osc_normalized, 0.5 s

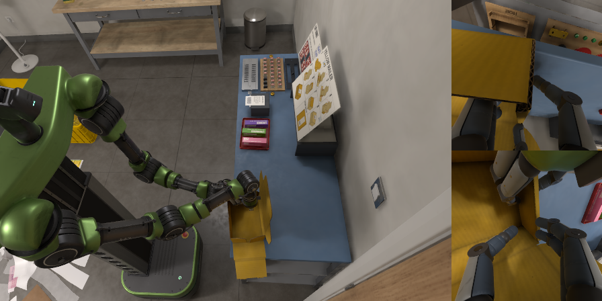R 602 135 885, 2 44 -90, -6 89 44, 28, tips 0 -23 146, 12 22 147, -12 21 146. L 549 157 825, 46 0 -89, -10 99 -5, 13, tips 0 16 144, 12 -14 146, -12 -14 147. Base. Camera 620 -424 2155, -10 54 -83, 100 4 -9

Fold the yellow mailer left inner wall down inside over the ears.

[0.002, -0.001, 0.003, 0.006, -0.004, -0.003, 0.79, 0.000, 0.000, 0.000, 0.000, -0.007, 0.003, 0.000, 0.010, 0.005, 0.000, 0.000, 0.000, 0.000, 0.000, 0.000, 0.58, 0.000, 0.020, 0.006, 0.000, -0.038, 0.000, 0.000, -0.030, 0.000, 0.000, 0.000, 0.000]
